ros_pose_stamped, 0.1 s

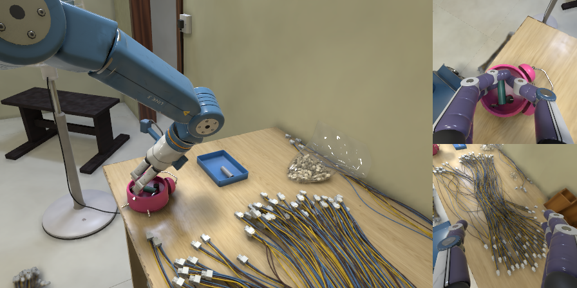R 608 -292 264, 48 56 -67, 84 -52 17, 126, tips 0 -75 146, 12 74 147, -12 74 147. L 509 519 50, -40 42 -81, 83 55 -13, 1, tips 0 10 142, 12 1 139, -12 -18 145. Camera 365 -32 458, 45 75 -48, 87 -49 5
right_pose: {position: {x: 0.6084, y: -0.2917, z: 0.2643}, orientation: {x: -0.782, y: -0.476, z: -0.384, w: 0.124}}
right_gripper: {position: 0.1261}
right_thumb: {thumb_x: 0.0000, thumb_y: -0.0749, thumb_z: 0.1456}
right_index: {index_x: 0.0115, index_y: 0.0736, index_z: 0.1467}
right_middle: {middle_x: -0.0115, middle_y: 0.0736, middle_z: 0.1467}
left_pose: {position: {x: 0.5094, y: 0.5190, z: 0.0496}, orientation: {x: -0.466, y: -0.830, z: -0.089, w: 0.292}}
left_gripper: {position: 0.0014}
left_thumb: {thumb_x: 0.0000, thumb_y: 0.0100, thumb_z: 0.1419}
left_index: {index_x: 0.0115, index_y: 0.0013, index_z: 0.1392}
left_middle: {middle_x: -0.0115, middle_y: -0.0183, middle_z: 0.1452}

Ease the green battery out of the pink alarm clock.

right_pose: {position: {x: 0.6087, y: -0.2916, z: 0.2640}, orientation: {x: -0.781, y: -0.476, z: -0.384, w: 0.124}}
left_pose: {position: {x: 0.5099, y: 0.5189, z: 0.0488}, orientation: {x: -0.465, y: -0.831, z: -0.091, w: 0.291}}
left_gripper: {position: 0.0000}
left_thumb: {thumb_x: 0.0000, thumb_y: 0.0050, thumb_z: 0.1389}
left_index: {index_x: 0.0115, index_y: 0.0023, index_z: 0.1382}
left_middle: {middle_x: -0.0115, middle_y: -0.0113, middle_z: 0.1432}
